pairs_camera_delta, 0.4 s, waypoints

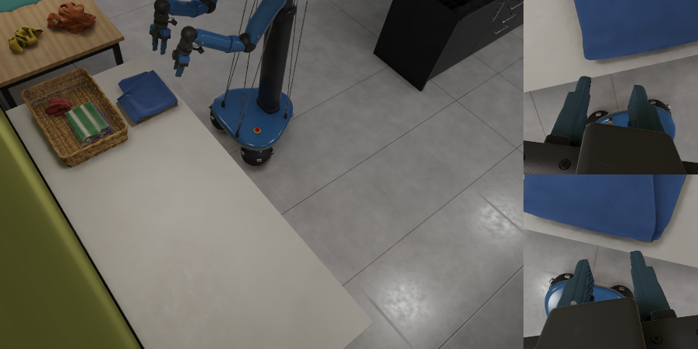R -522 -632 2222, -21 75 63, -86 -44 24, 39. L -414 -510 2151, -38 56 74, -26 -83 50, 40. Base. Camera 2554, 8 -55 -83

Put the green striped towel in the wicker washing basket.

done
